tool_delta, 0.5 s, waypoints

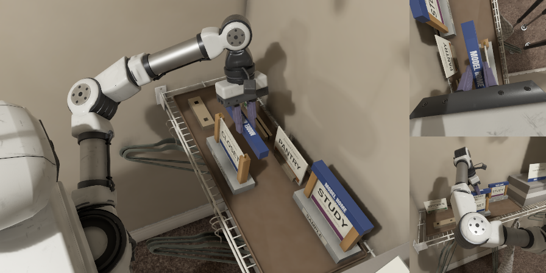R 101 618 558, 15 93 -33, -92 1 -39, 23. Base. Camera 1833, 0 76 65, 100 0 0

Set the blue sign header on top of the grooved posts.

R481506496500500500477 B500500500
